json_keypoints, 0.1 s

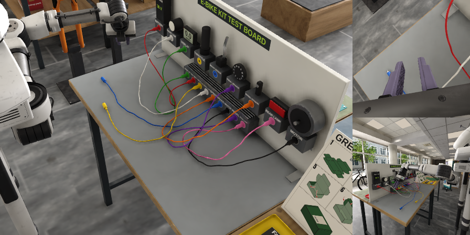R 718 364 185, 24 44 -87, 88 -47 1, 25. Base. Camera 141 -952 1036, 40 63 -67, 84 -54 0
{"arm": {"points": [689.4, 312.0, 289.1, 698.5, 375.2, 185.0, 738.3, 353.8, 185.3]}, "base": [0.0, 0.0, 0.000]}

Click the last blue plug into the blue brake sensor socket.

{"arm": {"points": [671.1, 316.2, 273.6, 668.6, 379.1, 169.0, 711.5, 365.0, 169.3]}}
